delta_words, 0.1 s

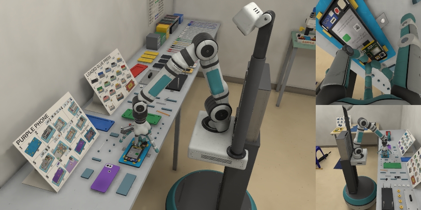R -83 1000 1093, 0 100 0, 37 0 93, 12, tips 0 -13 132, 102 -33 138, 8 12 132, -8 11 133, -107 -35 135. Base. Camera 1033, 0 57 82, 100 -1 0

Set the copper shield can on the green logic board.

R down 3 close 12t500502499i499500500m499498499r502499499l500500500 B500500500
